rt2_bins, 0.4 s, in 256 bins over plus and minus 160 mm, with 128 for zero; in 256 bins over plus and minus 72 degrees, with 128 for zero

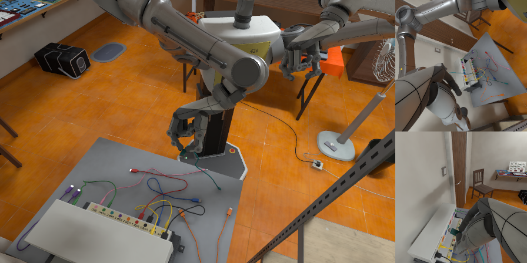R 566 -316 484, 49 -26 -83, -53 -84 -5, 0, tips 18 39 122, 19 61 124, 7 49 68, -12 46 60. L 442 34 566, 51 1 -86, 13 99 8, 16, tips 16 -28 122, 17 -73 124, 7 -47 80, -11 -43 71. Base. Camera 879 -369 923, -63 17 -76, 21 98 4

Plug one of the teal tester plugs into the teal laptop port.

0 98 73 143 128 128 144 255 129 131 127 129 125 126 128 128 128 128 128 128 128 128 128 128 128 128 215 128 128 128 128 128 128 128 128 128 128 128 128 128 128 128
